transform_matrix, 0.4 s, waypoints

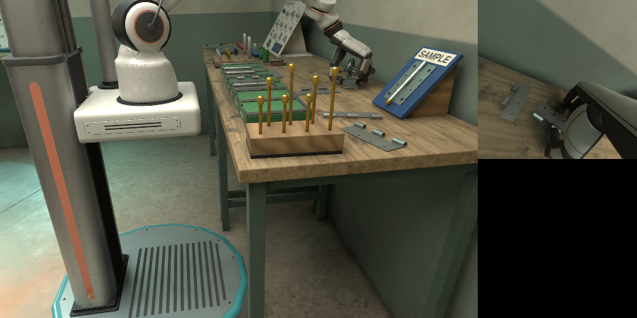R 740 231 823, -3 3 -100, 94 -33 -4, 22, tips 25 36 155, 24 98 157, 9 61 95, -14 58 84, -30 58 76. Base. Camera 165 -906 1118, 13 89 -43, 99 -16 -2
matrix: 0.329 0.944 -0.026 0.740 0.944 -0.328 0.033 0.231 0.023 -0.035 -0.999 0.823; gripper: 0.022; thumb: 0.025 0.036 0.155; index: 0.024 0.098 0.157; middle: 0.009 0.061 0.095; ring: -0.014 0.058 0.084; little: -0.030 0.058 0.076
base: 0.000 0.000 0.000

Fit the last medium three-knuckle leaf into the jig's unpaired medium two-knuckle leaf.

matrix: 0.150 0.988 -0.021 0.717 0.988 -0.150 0.038 0.233 0.034 -0.026 -0.999 0.873; gripper: 0.007; thumb: 0.026 0.054 0.149; index: 0.027 0.080 0.149; middle: 0.009 0.062 0.090; ring: -0.014 0.059 0.081; little: -0.030 0.059 0.073
